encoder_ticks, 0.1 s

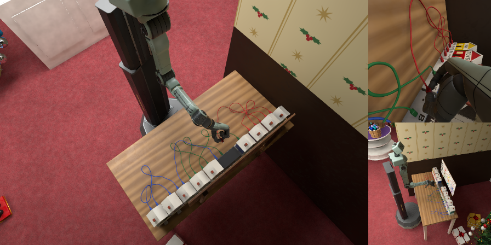R joints 18 -5 99 31 -59 -112, 569 -78 78, 57 -38 -72, 36 91 -20, 0, tips 21 42 128, 24 68 131, 8 54 76, -13 52 67. Torso joints 788. Base. Camera 691 -550 1485, -26 28 -92, 80 60 -4
2250,1989,3178,2397,1379,768,0,21,42,128,24,68,131,8,54,76,-13,52,67,788,0,0,2048

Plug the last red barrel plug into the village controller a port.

2259,2020,3157,2410,1332,712,0,24,59,120,28,51,120,8,55,76,-13,52,68,788,0,0,2048
